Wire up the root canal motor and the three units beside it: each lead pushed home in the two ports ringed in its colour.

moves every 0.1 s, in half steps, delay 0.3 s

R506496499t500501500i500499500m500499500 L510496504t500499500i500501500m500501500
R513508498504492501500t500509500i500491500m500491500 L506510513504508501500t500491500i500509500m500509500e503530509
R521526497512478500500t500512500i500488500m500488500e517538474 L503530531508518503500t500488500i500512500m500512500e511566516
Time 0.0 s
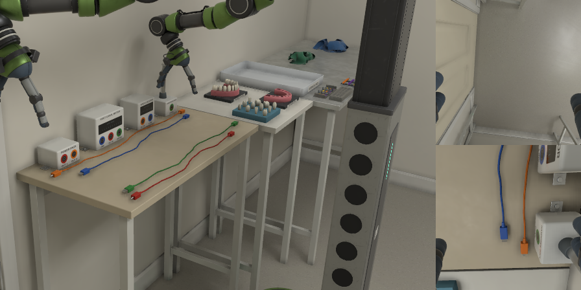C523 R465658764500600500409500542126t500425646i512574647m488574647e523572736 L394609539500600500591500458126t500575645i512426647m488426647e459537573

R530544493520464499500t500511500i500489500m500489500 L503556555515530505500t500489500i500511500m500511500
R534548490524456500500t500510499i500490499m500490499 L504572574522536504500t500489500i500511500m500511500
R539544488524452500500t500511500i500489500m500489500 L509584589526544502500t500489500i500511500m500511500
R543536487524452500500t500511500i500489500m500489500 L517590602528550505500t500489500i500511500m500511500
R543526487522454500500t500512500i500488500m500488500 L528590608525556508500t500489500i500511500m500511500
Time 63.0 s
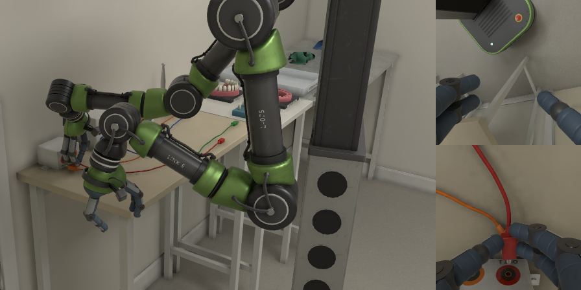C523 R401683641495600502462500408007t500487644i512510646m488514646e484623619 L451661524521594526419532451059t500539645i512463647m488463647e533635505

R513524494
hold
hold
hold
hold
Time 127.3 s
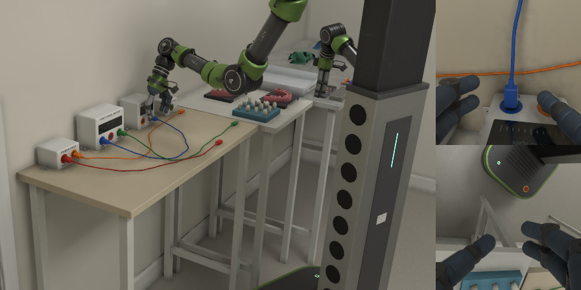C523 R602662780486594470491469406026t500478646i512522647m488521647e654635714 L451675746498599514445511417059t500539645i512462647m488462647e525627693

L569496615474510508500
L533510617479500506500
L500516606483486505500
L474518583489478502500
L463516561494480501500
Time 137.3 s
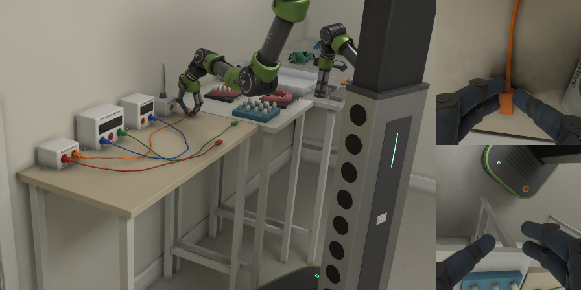C523 R602662780486594470491469406026t500478646i512522647m488521647e654635714 L476687782503600507408500539007t500512644i512489646m488485647e536629697

L492410417500428500500
L487430412498424500500
L481448409498422500500
L473468406498420500500
L470482405498420500500
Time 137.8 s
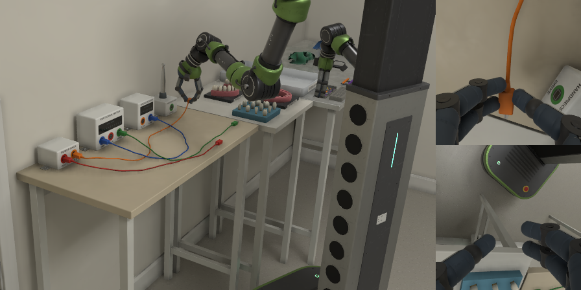C523 R602662780486594470491469406026t500478646i512522647m488521647e654635714 L476669770501600508400500507007t500512644i512489646m488485647e538631692

L464494403498420500500
L462502402498420500500
L454518399498420498500
L450534402498424498500
L441560409498432500500
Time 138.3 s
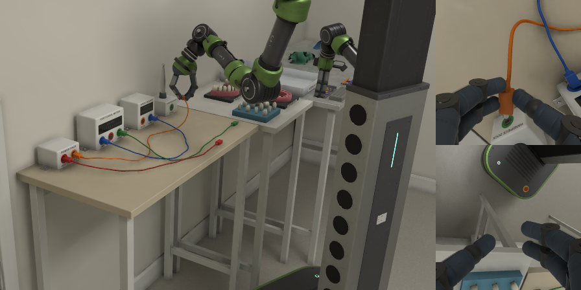C523 R602662780486594470491469406026t500478646i512522647m488521647e654635714 L470664751497600507411500454007t500512644i512489646m488485647e536632689

L432582423498446500500
L426588447498464500500
L424578471
L430552494
L439528510
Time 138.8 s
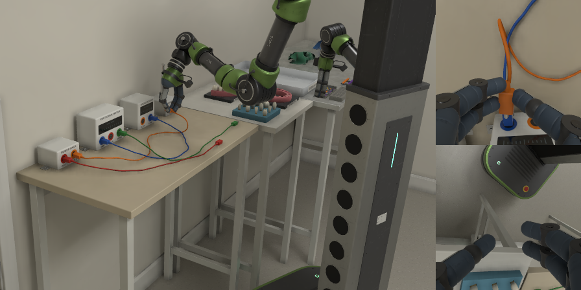C523 R602662780486594470491469406026t500478646i512522647m488521647e654635714 L458674734495600504442501418007t500512644i512489646m488485647e531631686

L461510512
hold
hold
hold
hold
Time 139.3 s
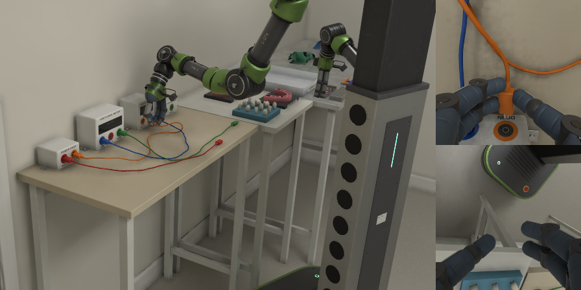C523 R602662780486594470491469406026t500478646i512522647m488521647e654635714 L446683733496600504447501415007t500512644i512489646m488485647e524628690

hold
hold
hold
hold
hold
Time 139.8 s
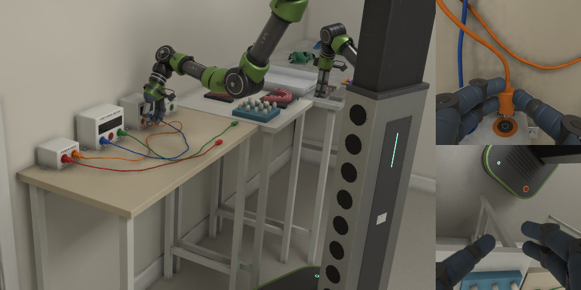C523 R602662780486594470491469406026t500478646i512522647m488521647e654635714 L446683733495600504447501415007t500512644i512489646m488485647e524628690

hold
hold
hold
hold
hold
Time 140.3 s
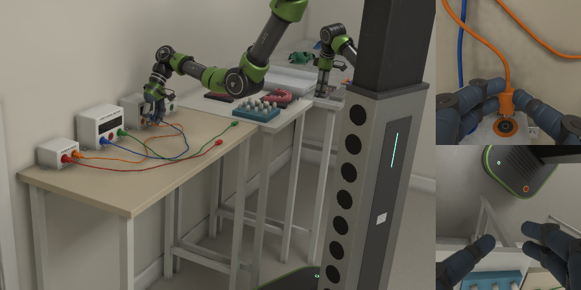C523 R602662780486594470491469406026t500478646i512522647m488521647e654635714 L446683733495600504447500415007t500512644i512489646m488485647e524628690

hold
hold
hold
L493496505
L486496510
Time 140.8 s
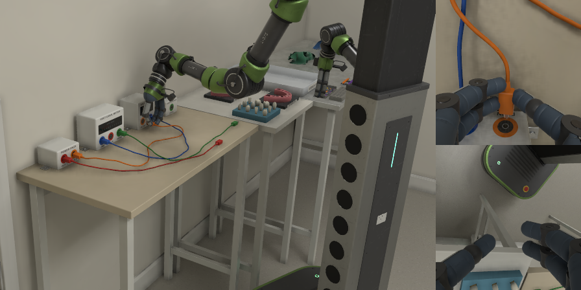C523 R602662780486594470491469406026t500478646i512522647m488521647e654635714 L446683733495600504447500415007t500512644i512489646m488485647e524628690

L482496511
L484498509
L486498508
L487498506
L489496504
hold
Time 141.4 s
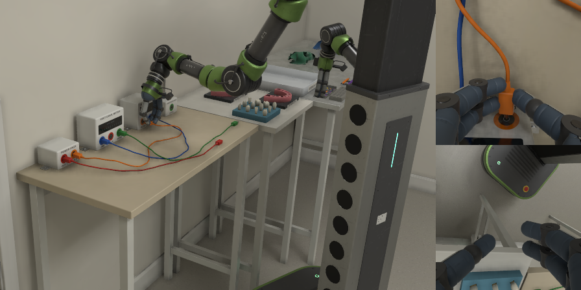C523 R602662780486594470491469406026t500478646i512522647m488521647e654635714 L443683735495600503447500415007t500512644i512489646m488485647e521626692

hold
L495498503
hold
hold
L489496506
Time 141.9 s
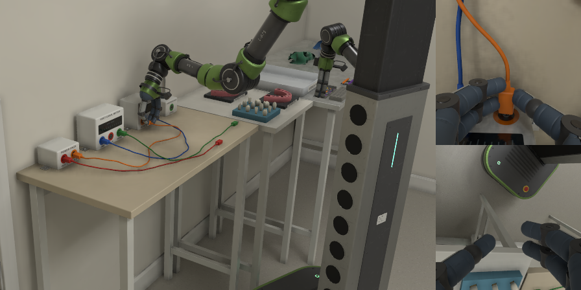C523 R602662780486594470491469405026t500478646i512522647m488521647e654635714 L442683735496600503447500415007t500512644i512489646m488485647e520625693

L480496509
L475496514
L471494515
hold
hold
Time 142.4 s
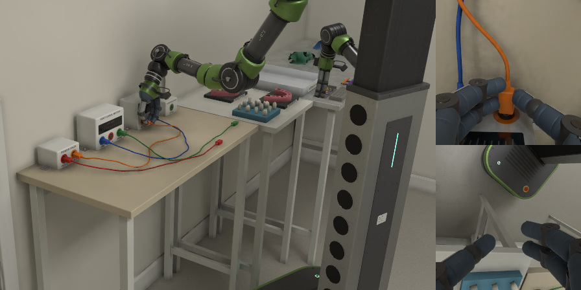C523 R602662780486594470491469405026t500478646i512522647m488521647e654635715 L441682736496600503447500415007t500512644i512489646m488485647e518624694

L489496506
L496498501
L502498500
L504498499
L504498499
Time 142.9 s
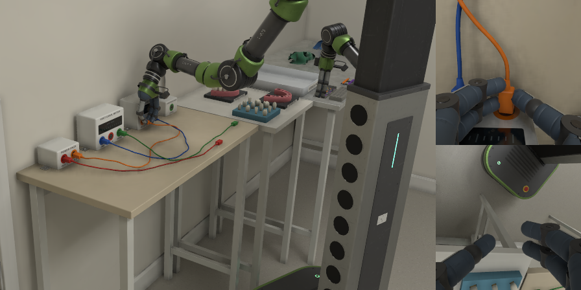C523 R602662780486594470491469405026t500478646i512522647m488521647e654635715 L441683736496600503446500416007t500511644i512489646m488485647e518624695

hold
hold
hold
Lt500484492i500512494m500515493
L500498500t500498497i500500498m500504497
Lt500513501i500487500m500491499
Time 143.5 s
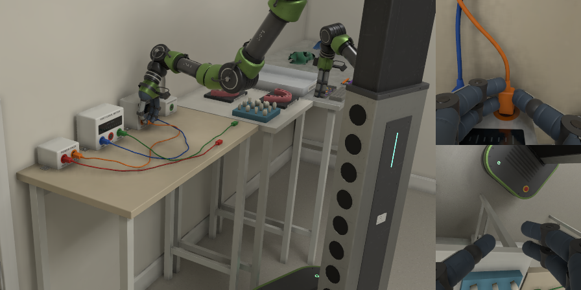C523 R602662780486594470491469406026t500478646i512522647m488521647e654635714 L441683736495600503447500415007t500512644i512489646m488485647e519625694

Lt500518502i500482501m500486500
Lt500518502i500481501m500485500
L504492499t500509500i500490500m500492500
L521470495t500503500i500497500
L544446491
L585438488500508500500
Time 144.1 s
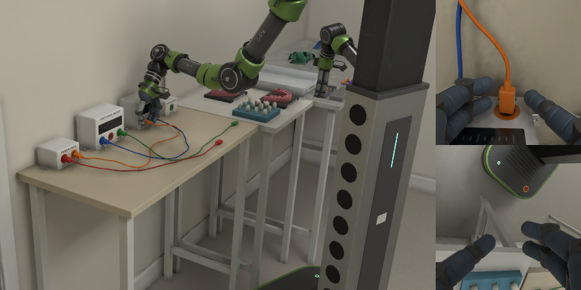C523 R602662780486594470491469406026t500478646i512522647m488521647e654635714 L441682736495600504447500415041t500529646i512472646m488472647e519625694

L619444490500518500500
L638460497498540500500
L638474510500558500500
L628488522500572500500
L614496532500576500500
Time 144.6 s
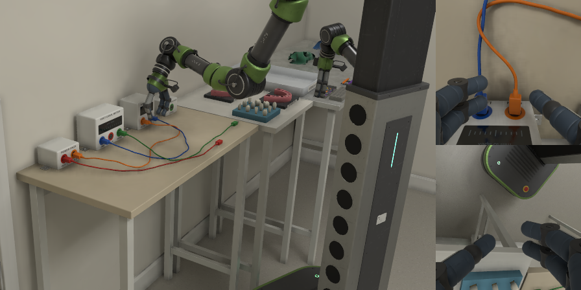C523 R602662780486594470491469406026t500478646i512522647m488521647e654635714 L454673735495600504442500418043t500531646i512471646m488471646e531631687

L601502538500578500500
L593502540500578500500
L590504542500580500500
L588504542502580500500
L590504542502578500500
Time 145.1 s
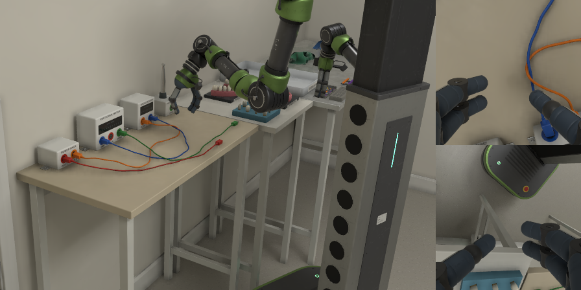C523 R602662780486594470491469406026t500478646i512522647m488521647e654635714 L477671740497600505411500455043t500531646i512471646m488471646e546636677

L592504542502578500500
L596504545502578500500
L602508546502578498500
L608520547500572498500
L608532545500562498500
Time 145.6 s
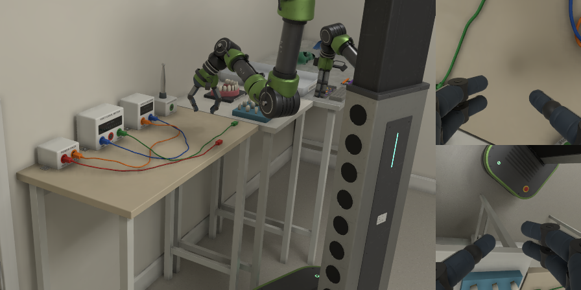C523 R602662780486594470491469406026t500478646i512522647m488521647e654635714 L495672749500600506400499508043t500531646i512471646m488471646e553637669

L597544537500542500500
L576548527
L550536515
L525520506502502498500
hold
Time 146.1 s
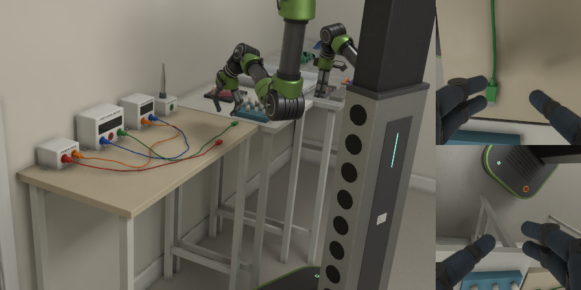C523 R602662780486594470491469406026t500478646i512522647m488521647e654635715 L516678758502600505413499549043t500531646i512471646m488471646e555637665

L502502498
hold
hold
hold
L501514496500498500500t500496500i500504500m500504500
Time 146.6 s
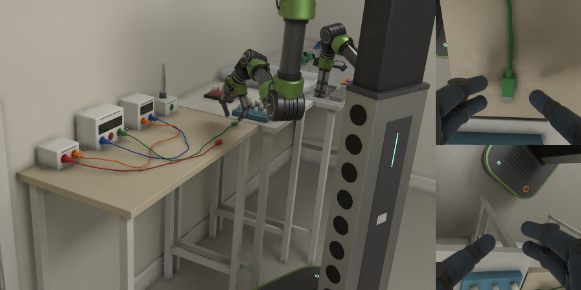C523 R602662780486594470491469406026t500478646i512522647m488521647e654635715 L520681760503600506414499551043t500531646i512471646m488471646e555637664

L501528496500496500500t500495500
L499538496t500495500i500504500m500505500
L500536498t500495500i500504500m500504500
Lt500495500i500504500m500504500
L500512498t500495500i500504500m500504500
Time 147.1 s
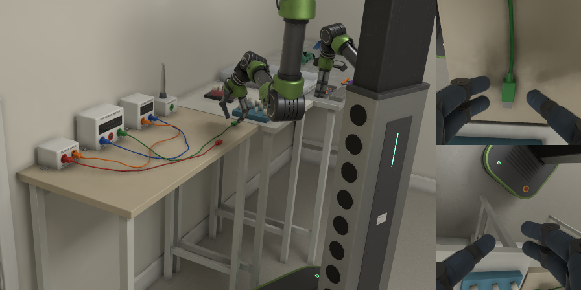C523 R602662780486594470491469406026t500478646i512522647m488521647e654635715 L520685759503600506413500550035t500526646i512474646m488474646e555637664

Lt500495500i500504500m500504500
Lt500495500i500504500m500504500
Lt500495500i500504500m500504500
Lt500495500i500504500m500504500
Lt500495500i500504500m500504500
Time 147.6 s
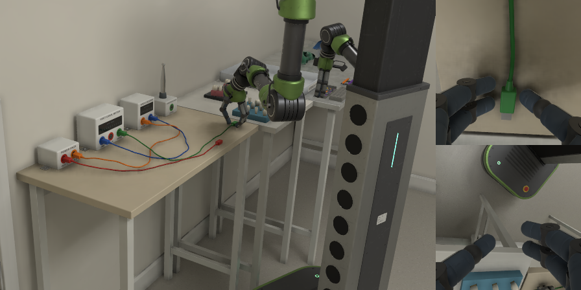C523 R602662780486594470491469406026t500478646i512522647m488521647e654635715 L520688759503600506413500549021t500519646i512480646m488480646e555637664

Lt500495500i500504500m500504500
Lt500497500i500504500m500501500
Lt500500499i500504500m500499500
Lt500501499i500505500
Lt500494498i500502499m500505499
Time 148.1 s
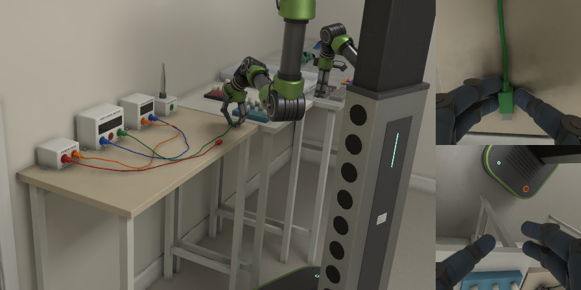C523 R602662780486594470491469406026t500478646i512522647m488521647e654635715 L520688759503600506413500549011t500513646i512485646m488484647e555637664

Lt500485494i500507496m500511496
Lt500483493i500509496m500513496
Li500510496
Lm500513495
hold
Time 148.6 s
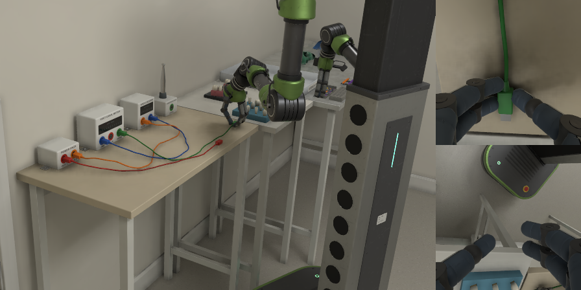C523 R602662780486594470491469406026t500478646i512522647m488521647e654635715 L520688759503600506413500549008t500511645i512487646m488484647e555637664

Lt500485493i500511496
L502486498500498500500m500514495
L500462498500492500500t500484492i500512495
L492440501500478498500m500515494
L477430504498458498500t500484492
L460440509497442495500t500484492i500513495
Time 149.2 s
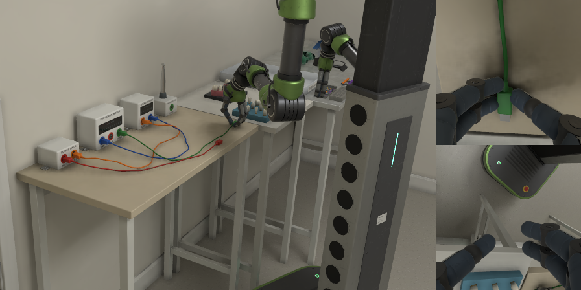C523 R602662780486594470491469406026t500478646i512522647m488521647e654635715 L520687759503600506413500549008t500510644i512487646m488484647e555637664

L445462515497430495500t500483492m500516494
L434482515497426493500t500482491i500514494m500517493
L430496516499424494500
L431500514499424494500i500515494
L433502515501424496500t500481491m500518493
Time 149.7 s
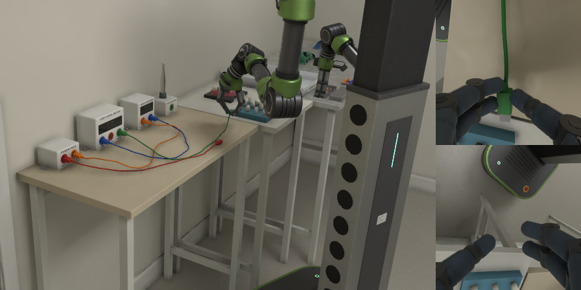C523 R602662780486594470491469406026t500478646i512522647m488521647e654635715 L514677761504600506402503518007t500510644i512487646m488483647e552637674

L434502515501424496500
L434504515501426496500
L430504516501426494500
L428504518501426494500
L420506519503426494500
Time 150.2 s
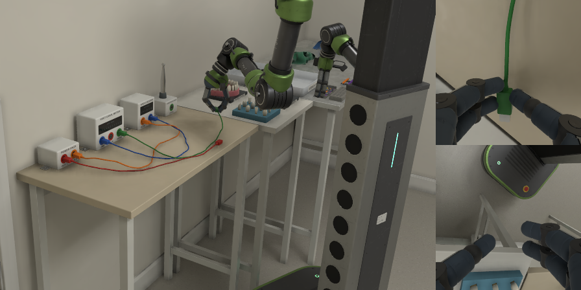C523 R602662780486594470491469406026t500478646i512522647m488521647e654635714 L500677764504600509406507466007t500509644i512487646m488483647e545634688

L411510523503426496500
L404516526503440496500
L405522532502460498500
L415522534
L430516531
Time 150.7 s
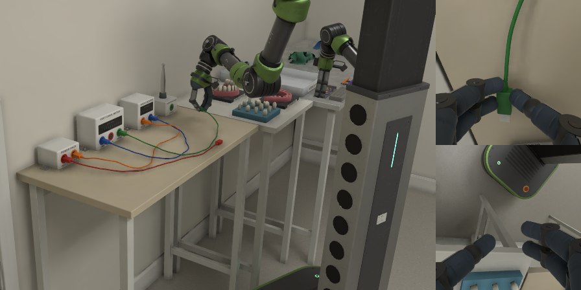C523 R602662780486594470491469406026t500478646i512522647m488521647e654635714 L484679769503599512435511425007t500509644i512487646m488483647e534627701

L449506524
hold
hold
hold
hold
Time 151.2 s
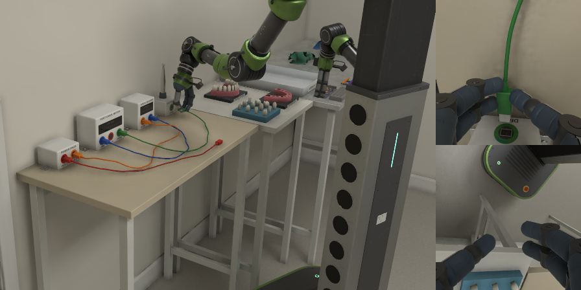C523 R602662780486594470491469406026t500478646i512522647m488521647e655635714 L469683775502599513445512417007t500509644i512487646m488483647e524618711

L498498498503502494500
L496498497504502490500
L492498499504502490500
L489498502
L489498504
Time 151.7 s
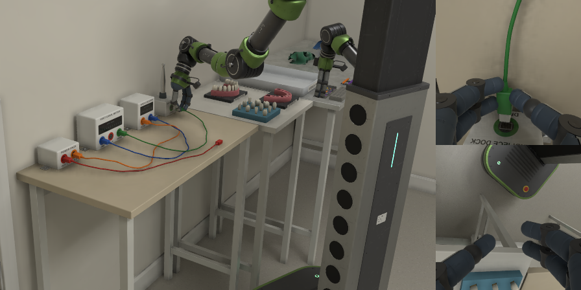C523 R602662780486594470491469406026t500478646i512522647m488521647e654635714 L468683776504599514445514418007t500509644i512487646m488483647e524618711

L489498506
L487498506
L487496506
L489496504
L493498503500500500500
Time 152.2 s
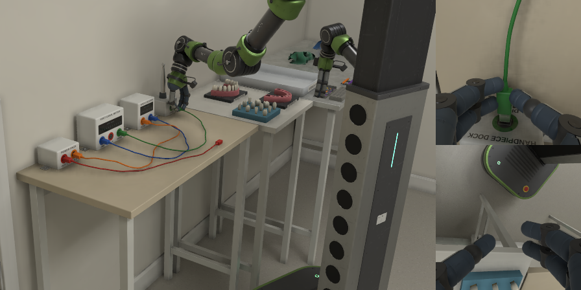C523 R602662780486594470491469406026t500478646i512522647m488521647e654635714 L466683777507599515445516418007t500509644i512487646m488483647e521616712

L496498501
hold
hold
L485498506
L476496512
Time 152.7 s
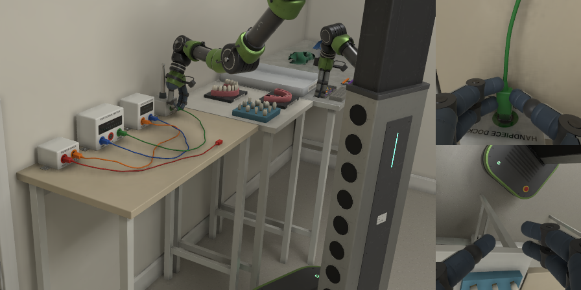C523 R602662780486594470491469406026t500478646i512522647m488521647e654635714 L465683777508599514445516418007t500509644i512487646m488483647e520615714

L471496513
L471494513
L478496510
L480494509
L489494504
L498496500
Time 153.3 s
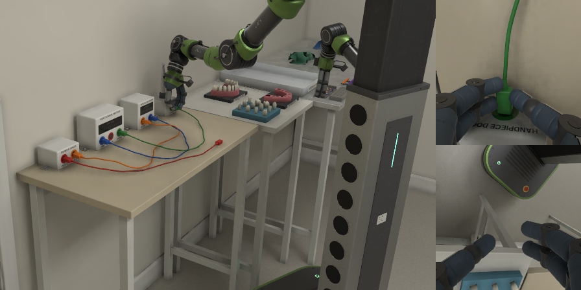C523 R602662780486594470491469405026t500478646i512522647m488521647e654635714 L463683778509599513445516418007t500509644i512487646m488483647e517611716

L503496496
L505498495
hold
L505498497
hold
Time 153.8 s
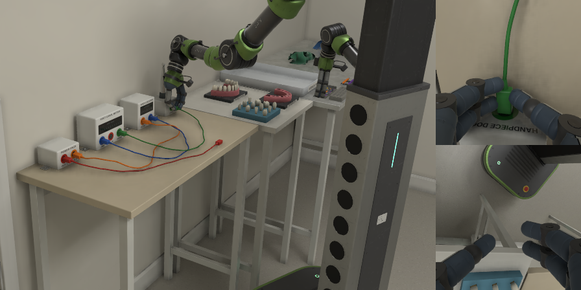C523 R602662780486594470491469406026t500478646i512522647m488521647e654635715 L463683778508599514445516418007t500509644i512487646m488483647e518613715

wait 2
Lt500485492i500512494m500516493
L500498498t500499498i500501498m500505497
Lt500515501i500488500m500492499
Lt500520502i500484501m500488500
L500496498t500520501i500484501m500487500
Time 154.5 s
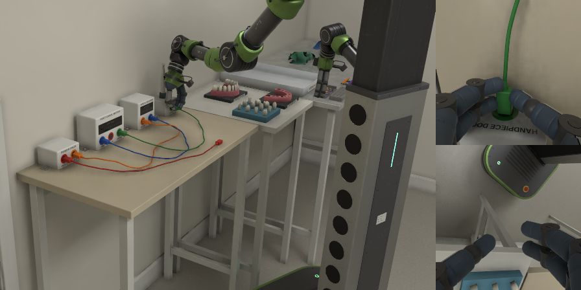C523 R602662780486594470491469406026t500478646i512522647m488521647e654635714 L463683778507599514445516418007t500509644i512487646m488483647e519613714

L503492496t500510500i500492500m500493500
L515470484i500497500
L532448469500502500500
L560438443500510500500
L585444419500520502500
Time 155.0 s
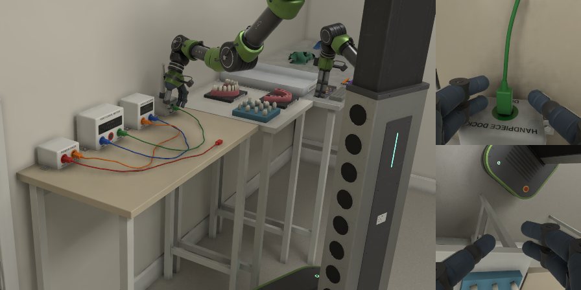C523 R602662780486594470491469406026t500478646i512522647m488521647e655635714 L463682778507599514445516418043t500531645i512471646m488471647e519614714

L595460405497540504500
L592474400497556506500
L578486402495570507500
L563494405495574507500
L550500409497576508500
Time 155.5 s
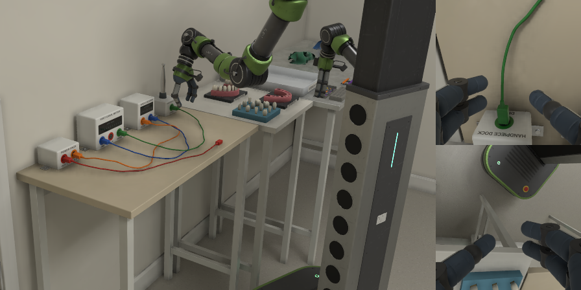C523 R602662780486594470491469406026t500478646i512522647m488521647e655635714 L476672765507599513434515426043t500531645i512471646m488471646e533628698

L543502412499576508500
L542504412499576508500
L541504414501576508500
L542504412501576508500
L542504412503576509500
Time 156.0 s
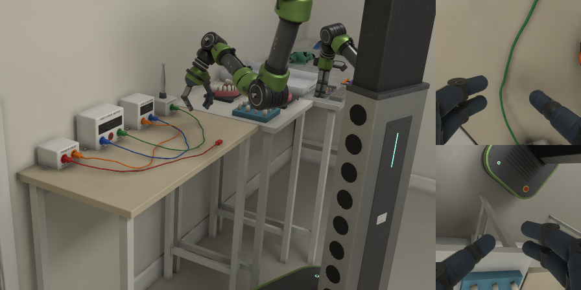C523 R602662780486594470491469406026t500478646i512522647m488521647e654635714 L488671747507599507406509467043t500531645i512471646m488471646e547636676

L545504406503576509500
L547508403505576509500
L550518397505570507500
L552532397505562507500
L548542411503542505500
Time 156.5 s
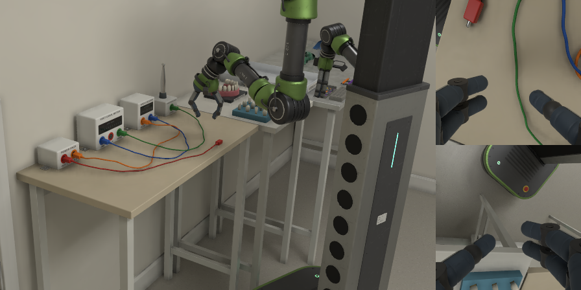C523 R602662780486594470491469406026t500478646i512522647m488521647e654635715 L496673729505600505402504520043t500531645i512471646m488471646e563637654

L540546430
L526536456
hold
hold
hold
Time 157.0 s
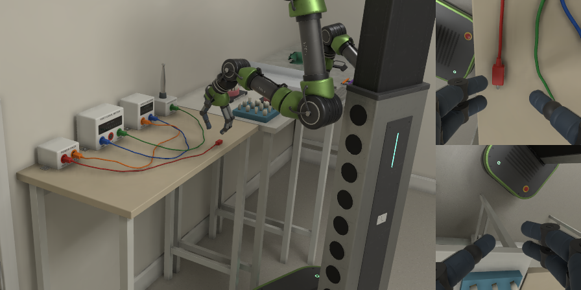C523 R602662780486594470491469405026t500478646i512522647m488521647e654635715 L505679712503600506414500551043t500531645i512471646m488471646e581631639

hold
hold
L500516500500496500500t500496500i500504500m500505500
L500532500500490500500
L500542500t500496500i500504500m500505500
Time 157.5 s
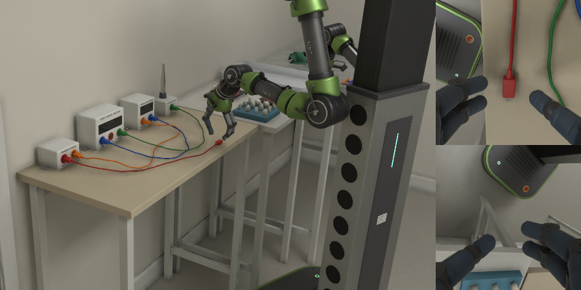C523 R602662780486594470491469406026t500478646i512522647m488521647e654635715 L506681710503600506414500551043t500531645i512471646m488471646e582630639

L500538500t500496500i500504500m500505500
L500526498t500496500i500504500m500505500
Lt500496500i500504500m500505500
Lt500496500i500504500m500505500
Lt500496500i500504500m500505500
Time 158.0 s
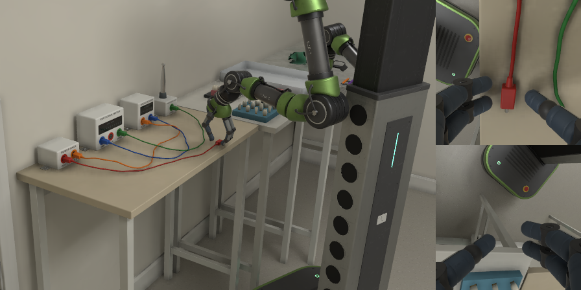C523 R602662780486594470491469406026t500478646i512522647m488521647e654635715 L506688710503600506412500547030t500525645i512476646m488478646e581630638

Lt500496500i500504500m500505500
Lt500496500i500504500m500505500
Lt500496500i500504500m500505500
Lt500496500i500504500m500505500
Lt500499500i500504500m500502500
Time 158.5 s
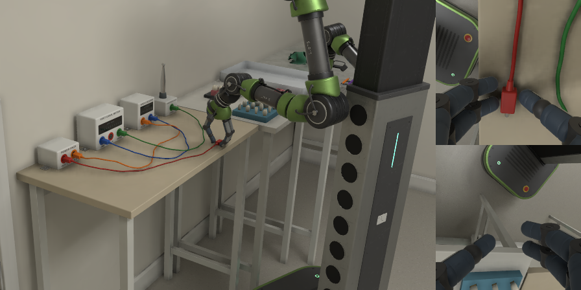C523 R602662780486594470491469406026t500478646i512522647m488521647e654635715 L506688710503600506412500547018t500519645i512482646m488485647e581630638

Lt500501500i500504500m500500499
L500500500i500504500
Li500504500
Li500504500
Li500504500m500499500
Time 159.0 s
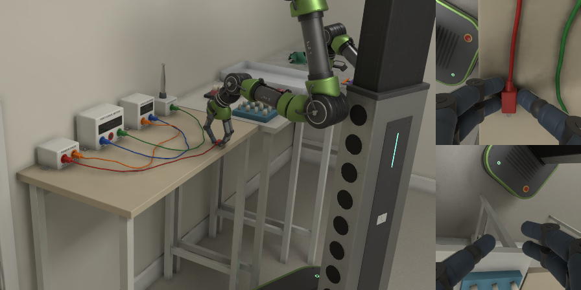C523 R602662780486594470491469406026t500478646i512522647m488521647e654635715 L506688710503600506412500547014t500518645i512488646m488486646e581630638

Li500505500
Li500505500
Li500503500
Lt500492497i500505497m500505498
L498486498t500484493i500511494m500511496
